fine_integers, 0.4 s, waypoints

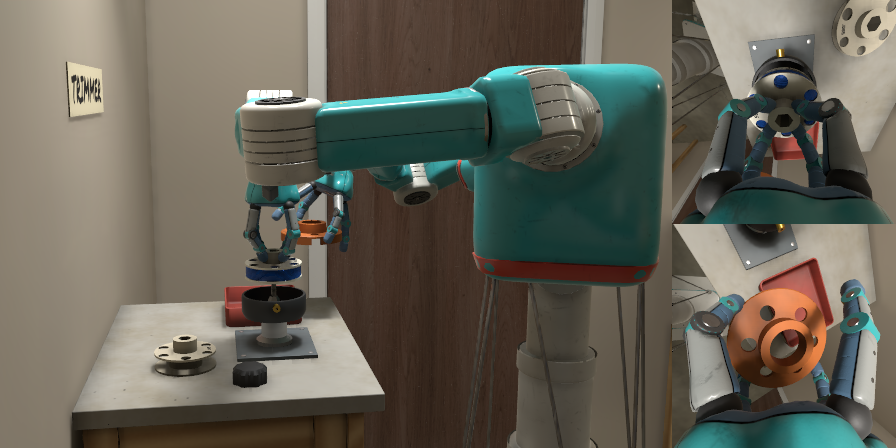R 430 -29 148, 31 34 -89, 74 -68 0, 102, tips 0 -59 123, 76 0 122, 0 56 123, -75 0 122. L 430 165 149, -1 1 -100, 44 90 0, 24, tips 0 20 122, 21 0 122, 0 -18 123, -19 0 122. Base. Camera 19 1260 388, 27 -95 -16, -96 -27 0
42955,-2925,14800,-26392,-11605,-6353,10249,0,-5944,12348,7621,0,12177,0,5645,12337,-7538,0,12181,42968,16510,14866,-7060,-30514,-46,2399,0,1966,12245,2054,0,12247,0,-1773,12262,-1898,0,12191,0,0,0

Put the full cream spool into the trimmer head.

42948,-2934,14812,-26392,-11604,-6354,8767,0,-3979,12356,7611,0,12184,0,2675,12048,-7546,0,12174,42947,16564,14010,-6926,-30537,-39,897,0,292,11367,-217,0,10972,-150,726,10862,177,0,11011,7,0,0
